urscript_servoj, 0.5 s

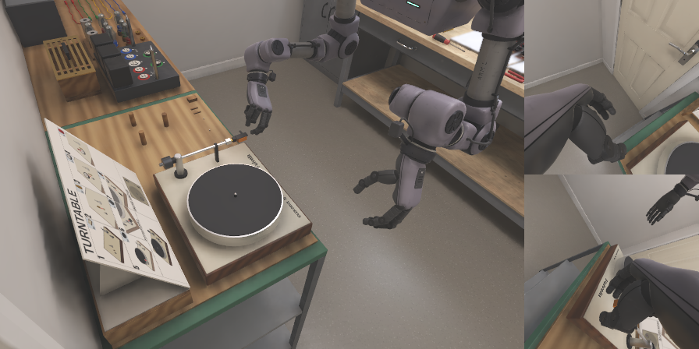R joints -19 5 124 42 -75 -93, 359 -185 1001, 47 0 -88, 7 100 3, 32, tips 15 23 124, 23 70 125, 5 71 125, -11 40 66, -27 38 59. L joints -10 10 137 0 -100 95, 389 305 1141, 39 -49 -78, -23 -87 43, 52, tips 15 -13 124, 24 -81 125, 5 -81 125, -14 -81 122, -35 -80 110. Torso joints 758. Base. Camera 834 557 1697, -40 -57 -72, -84 54 4
servoj([-0.3354, 0.0891, 2.1559, 0.7291, -1.3031, -1.6189]) # right
rq_move(169) # right
set_thumb([0.015, 0.023, 0.124]) # right
set_index([0.023, 0.070, 0.125]) # right
set_middle([0.005, 0.071, 0.125]) # right
set_ring([-0.011, 0.040, 0.066]) # right
set_little([-0.027, 0.038, 0.059]) # right
servoj([-0.1821, 0.1730, 2.3996, -0.0008, -1.7481, 1.6614]) # left
rq_move(116) # left
set_thumb([0.015, -0.013, 0.124]) # left
set_index([0.024, -0.081, 0.125]) # left
set_middle([0.005, -0.081, 0.125]) # left
set_ring([-0.014, -0.081, 0.122]) # left
set_little([-0.035, -0.080, 0.110]) # left
set_torso([0.758])
set_base([0.000, 0.000, 0.0000])

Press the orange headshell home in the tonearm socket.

servoj([-0.2928, 0.0873, 2.1117, 0.7304, -1.3050, -1.6231]) # right
set_thumb([0.015, 0.024, 0.124]) # right
set_middle([0.005, 0.070, 0.125]) # right
set_index([0.024, -0.080, 0.125]) # left
set_middle([0.005, -0.080, 0.125]) # left
set_little([-0.035, -0.081, 0.109]) # left
set_base([0.000, 0.000, -0.0001])
